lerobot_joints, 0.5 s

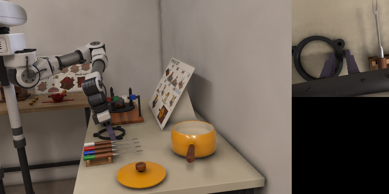R joints -37 101 102 136 107 78 -107, 595 -154 14, 27 3 -96, 9 -100 0, 24. Torso joints 610. Base. Camera 626 -1205 445, 11 96 -25, 99 -12 -6
{"j1.pos": -37.0, "j2.pos": 101.4, "j3.pos": 102.5, "j4.pos": 135.5, "j5.pos": 106.6, "j6.pos": 77.5, "j7.pos": -106.7, "grip.pos": 22, "t1.pos": 610.0, "forward.pos": 0.0, "left.pos": 0.0, "turn_left.pos": 0.0}

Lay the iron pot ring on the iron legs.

{"j1.pos": -37.0, "j2.pos": 101.4, "j3.pos": 102.5, "j4.pos": 135.6, "j5.pos": 106.7, "j6.pos": 77.5, "j7.pos": -106.7, "grip.pos": 3, "t1.pos": 610.0, "forward.pos": -0.1, "left.pos": -0.2, "turn_left.pos": 0.0}
